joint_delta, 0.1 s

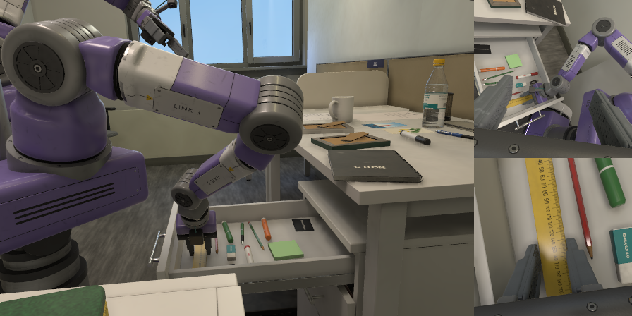R joints 53 86 27 122 19 -43 63, 340 -99 18, 32 30 -90, 68 -73 0, 33. L joints -5 21 -7 94 37 76 100, 441 65 539, -10 -80 -59, -89 -19 41, 94. Torso joints 104. Camera -202 -703 466, 74 63 -25, 64 -77 -4

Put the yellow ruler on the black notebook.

R494470513536520489505487
